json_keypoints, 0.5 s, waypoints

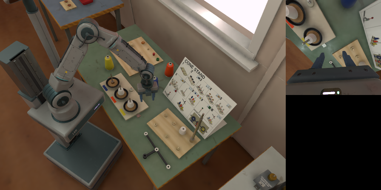R 422 313 154, 6 -7 -100, 76 65 -1, 59. Base. Camera 787 -326 1236, -30 49 -82, 85 52 0
{"arm": {"points": [415.5, 321.5, 273.2, 391.9, 286.8, 153.9, 452.5, 338.3, 153.5]}, "base": [0.0, 0.0, 0.000]}

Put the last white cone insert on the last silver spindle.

{"arm": {"points": [599.2, 316.9, 230.6, 583.7, 275.1, 112.4, 642.7, 328.2, 112.5]}}
